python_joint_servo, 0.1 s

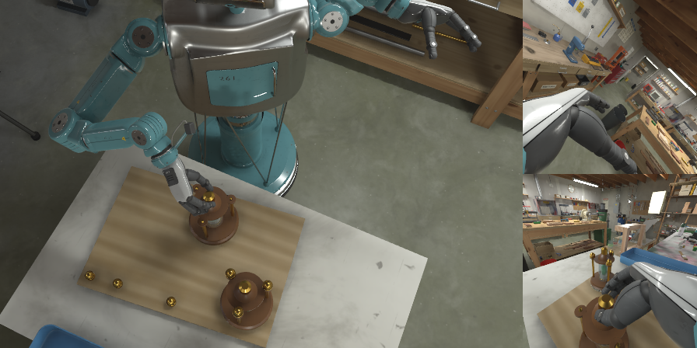R joints 64 50 -38 129 56 -79 85, 506 -139 194, 11 60 -79, 99 -17 1, 28, tips 16 23 124, 24 65 126, 7 67 125. L joints 38 132 20 134 -102 94 3, 382 423 499, 96 22 -15, 25 -94 23, 96, tips 15 12 123, 21 -106 124, 4 -106 125. Torso joints 250. Camera 1025 -99 1437, -41 7 -91, 16 99 0
right.servo_j([1.122, 0.871, -0.658, 2.260, 0.982, -1.385, 1.481])
right.gripper.move(0.028)
right.move_thumb(0.016, 0.023, 0.124)
right.move_index(0.024, 0.065, 0.126)
right.move_middle(0.007, 0.067, 0.125)
left.servo_j([0.669, 2.308, 0.345, 2.344, -1.786, 1.637, 0.047])
left.gripper.move(0.096)
left.move_thumb(0.015, 0.012, 0.123)
left.move_index(0.021, -0.106, 0.124)
left.move_middle(0.004, -0.106, 0.125)
torso.move(0.250)

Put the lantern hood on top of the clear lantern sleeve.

right.gripper.move(0.040)
right.move_thumb(0.015, 0.019, 0.124)
right.move_index(0.024, 0.074, 0.126)
right.move_middle(0.007, 0.074, 0.125)
